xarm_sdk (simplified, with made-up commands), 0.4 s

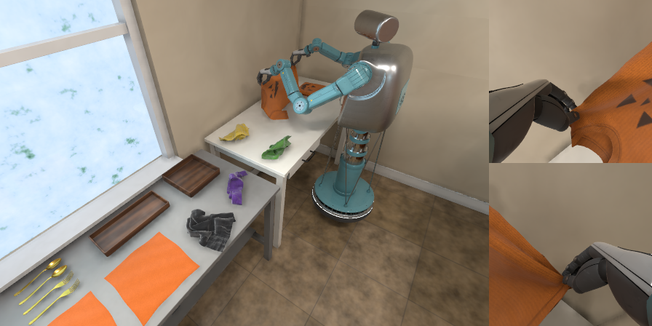R 643 -219 1062, 30 0 -95, 95 0 30, 0, tips 16 45 122, 21 55 126, 4 55 125. L 643 200 1062, 30 0 -95, -95 1 -30, 0, tips 19 -45 122, 22 -60 126, 4 -54 124. Base. Camera -271 1543 1759, 48 -59 -65, -79 -61 -4
right.set_servo_cartesian([643.4, -218.8, 1062.2, 162.6, -0.1, 90.0])
right.set_gripper_position(0)
right.move_thumb(15.6, 45.2, 122.2)
right.move_index(21.4, 54.7, 125.6)
right.move_middle(4.4, 54.9, 124.8)
left.set_servo_cartesian([643.2, 199.6, 1062.0, -162.4, 0.3, -90.2])
left.set_gripper_position(0)
left.move_thumb(18.8, -45.1, 121.5)
left.move_index(22.3, -60.3, 125.5)
left.move_middle(4.3, -54.4, 123.7)
base.move(0.0, 0.0, 0.0)

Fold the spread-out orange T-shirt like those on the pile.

right.set_servo_cartesian([651.9, -216.3, 1094.7, 159.5, 0.1, 90.0])
right.move_thumb(20.4, 77.5, 102.9)
right.move_index(19.4, 29.0, 112.1)
right.move_middle(5.0, 42.2, 118.1)
left.set_servo_cartesian([652.1, 201.9, 1095.0, -159.7, 0.1, -90.2])
left.move_thumb(20.9, -74.6, 104.2)
left.move_index(19.2, -33.1, 112.3)
left.move_middle(5.1, -45.2, 118.6)
